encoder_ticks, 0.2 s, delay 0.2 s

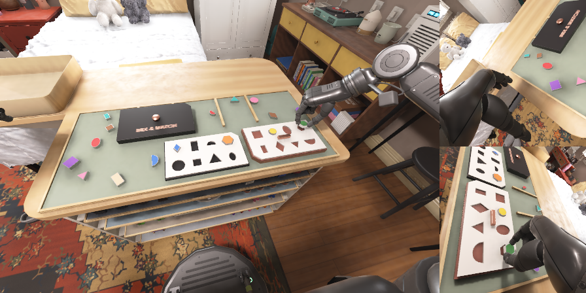R joints 78 80 -58 99 113 -73 -44, 458 -374 54, -1 0 -100, 50 87 0, 8, tips 16 32 125, 15 65 126, 7 45 62, -10 43 56, -22 42 51. L joints 103 84 -71 103 99 -75 -4, 468 409 144, 0 0 -100, -90 43 0, 96, tips 15 12 123, 21 -106 124, 4 -106 125, -13 -107 122, -28 -104 102. Torso joints 182. Base. Camera 153 -18 415, 58 -16 -80, -22 -98 4
2932,2958,1383,3171,3335,1213,1549,8,16,32,125,15,65,126,7,45,62,-10,43,56,-22,42,51,3225,3001,1240,3222,3171,1192,1998,96,15,12,123,21,-106,124,4,-106,125,-13,-107,122,-28,-104,102,182,0,0,2048

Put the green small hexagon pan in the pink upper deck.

2923,2959,1382,3169,3345,1220,1522,0,17,42,122,17,54,123,6,45,62,-10,43,55,-21,41,52,3225,3001,1240,3222,3171,1192,1998,96,15,12,123,21,-106,124,4,-106,125,-13,-107,122,-28,-104,102,182,0,0,2048
